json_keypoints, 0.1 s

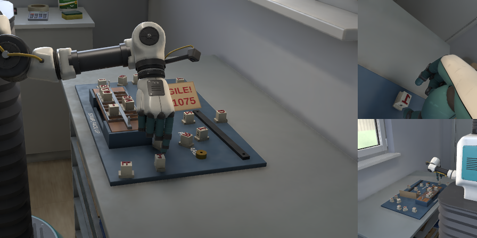R 433 -545 79, 0 0 -100, -9 -100 0, 28, tips 15 17 124, 15 76 126, 7 44 74, -10 40 66, -21 40 59. Base. Camera 152 -1426 548, 31 86 -41, 95 -32 5
{"arm": {"points": [433.5, -545.4, 198.6, 435.6, -520.9, 78.7, 431.3, -568.6, 78.5], "thumb": [14.6, 17.2, 124.1], "index": [15.0, 76.4, 125.6], "middle": [6.6, 43.7, 74.0], "ring": [-9.6, 40.3, 66.3], "little": [-21.5, 39.5, 59.2]}, "base": [0.0, 0.0, 0.000]}

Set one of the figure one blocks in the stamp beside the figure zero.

{"arm": {"points": [433.0, -544.2, 193.4, 435.2, -520.1, 73.4, 431.0, -567.8, 73.3], "thumb": [14.6, 17.3, 124.1], "index": [14.9, 76.4, 125.6], "middle": [6.6, 43.5, 73.6], "ring": [-9.7, 40.2, 65.6], "little": [-21.5, 39.6, 59.1]}}
